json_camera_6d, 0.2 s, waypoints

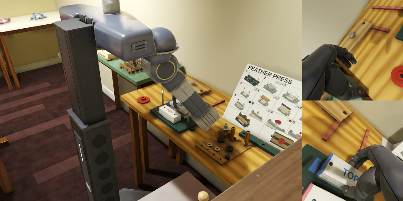R 154 20 1403, 1 86 52, 82 -30 48, 41, tips 14 17 124, 24 73 125, 6 74 126, -10 43 56, -22 42 51. L -58 -217 1563, 4 86 51, -98 12 -13, 52, tips 15 -13 124, 24 -80 125, 6 -80 125, -10 -40 66, -22 -40 59. Base. Camera 807, -3 -86 -51
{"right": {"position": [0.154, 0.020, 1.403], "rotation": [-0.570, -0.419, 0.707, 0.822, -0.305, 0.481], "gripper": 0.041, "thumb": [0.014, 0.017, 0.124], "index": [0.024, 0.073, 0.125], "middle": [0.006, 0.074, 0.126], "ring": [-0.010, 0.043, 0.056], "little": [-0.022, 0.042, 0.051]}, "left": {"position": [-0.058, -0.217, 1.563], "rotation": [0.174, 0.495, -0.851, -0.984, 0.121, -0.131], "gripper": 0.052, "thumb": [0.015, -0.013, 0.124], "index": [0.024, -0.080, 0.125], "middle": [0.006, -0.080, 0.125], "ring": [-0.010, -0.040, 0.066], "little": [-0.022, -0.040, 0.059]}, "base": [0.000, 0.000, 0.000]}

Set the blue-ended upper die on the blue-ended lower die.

{"right": {"position": [0.155, 0.022, 1.404], "rotation": [-0.570, -0.419, 0.707, 0.822, -0.306, 0.481], "gripper": 0.027, "thumb": [0.017, 0.039, 0.119], "index": [0.023, 0.062, 0.123], "middle": [0.006, 0.064, 0.123], "ring": [-0.010, 0.043, 0.056], "little": [-0.022, 0.042, 0.051]}, "left": {"position": [-0.058, -0.217, 1.563], "rotation": [0.174, 0.496, -0.850, -0.984, 0.120, -0.131], "gripper": 0.052, "thumb": [0.015, -0.013, 0.124], "index": [0.024, -0.080, 0.125], "middle": [0.006, -0.080, 0.125], "ring": [-0.010, -0.040, 0.066], "little": [-0.021, -0.040, 0.059]}, "base": [0.000, 0.000, 0.000]}
